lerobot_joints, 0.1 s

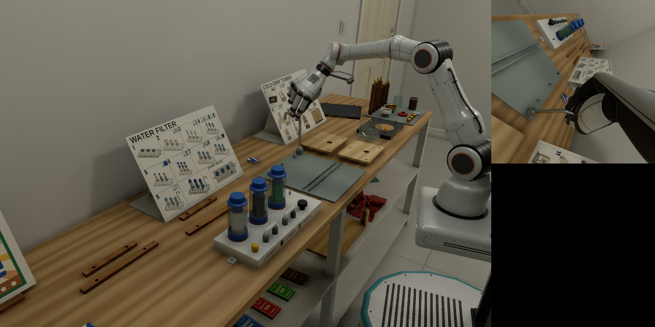R joints 32 29 73 20 87 -154, 703 -219 969, 42 -10 -90, 24 97 0, 6, tips 22 52 176, 34 79 178, 10 79 178, -14 58 84, -30 58 76. Torso joints 386. Base. Camera 288 1327 1517, 35 -83 -44, -92 -39 0
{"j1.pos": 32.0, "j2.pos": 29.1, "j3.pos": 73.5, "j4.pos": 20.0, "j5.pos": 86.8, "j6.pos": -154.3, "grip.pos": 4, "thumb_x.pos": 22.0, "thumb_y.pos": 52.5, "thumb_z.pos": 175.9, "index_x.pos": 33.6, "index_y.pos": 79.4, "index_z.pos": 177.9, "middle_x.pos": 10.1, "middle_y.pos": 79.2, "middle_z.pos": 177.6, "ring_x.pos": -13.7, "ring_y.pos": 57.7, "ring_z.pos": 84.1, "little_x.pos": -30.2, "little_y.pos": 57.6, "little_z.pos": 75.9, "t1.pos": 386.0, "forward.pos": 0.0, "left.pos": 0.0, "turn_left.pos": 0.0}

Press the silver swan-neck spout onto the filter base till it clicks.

{"j1.pos": 32.0, "j2.pos": 29.0, "j3.pos": 72.5, "j4.pos": 19.3, "j5.pos": 87.8, "j6.pos": -153.8, "grip.pos": 0, "thumb_x.pos": 25.6, "thumb_y.pos": 87.8, "thumb_z.pos": 160.7, "index_x.pos": 30.0, "index_y.pos": 62.0, "index_z.pos": 170.7, "middle_x.pos": 8.1, "middle_y.pos": 62.9, "middle_z.pos": 169.8, "ring_x.pos": -14.7, "ring_y.pos": 58.6, "ring_z.pos": 80.7, "little_x.pos": -30.1, "little_y.pos": 58.4, "little_z.pos": 73.5, "t1.pos": 386.1, "forward.pos": 0.0, "left.pos": 0.0, "turn_left.pos": 0.0}
